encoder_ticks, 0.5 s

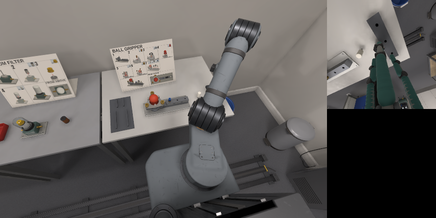R joints 19 23 49 95 -11 41 -64, 515 -317 98, 0 0 -100, 22 -98 0, 58. Torso joints 826. Camera 6 154 844, 51 -12 -85, -23 -97 0
2259,2305,2610,3131,1927,2514,1315,58,826

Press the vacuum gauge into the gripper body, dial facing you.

2256,2308,2646,3128,1938,2473,1323,58,826
